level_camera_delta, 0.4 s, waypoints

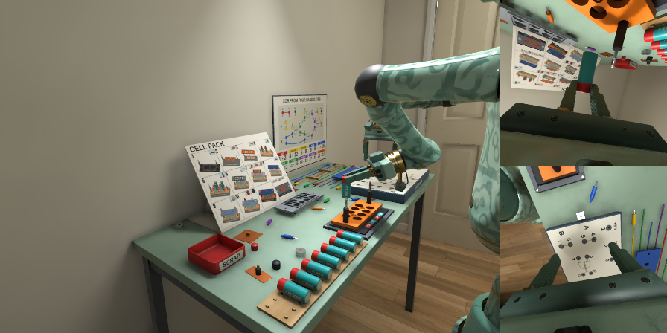R 494 234 1048, 0 100 0, -75 0 67, 92. L 289 237 807, -92 35 19, -21 -1 -98, 25. Base. Camera 388, -1 22 97, 100 5 0

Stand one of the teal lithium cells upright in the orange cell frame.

R500500500 L504551503500501500475 B500500500
